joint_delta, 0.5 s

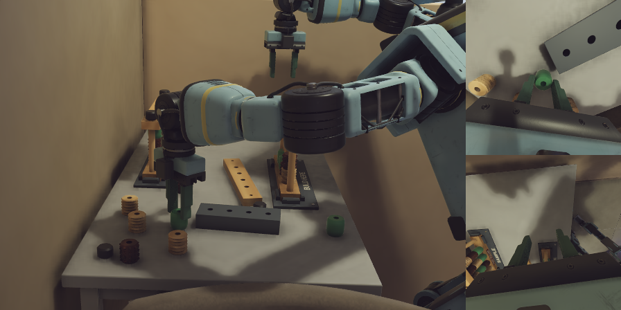R joints 138 3 -100 55 -70 93 -89, 606 -20 221, 0 1 -100, -65 -76 -1, 50. L joints -19 88 41 97 88 -83 -91, 398 583 40, 0 0 -100, -99 12 0, 34. Torso joints 368. Base. Camera -374 1301 504, 63 -71 -31, -74 -67 3

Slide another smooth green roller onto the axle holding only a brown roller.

L554521540529526411604489 B500500500
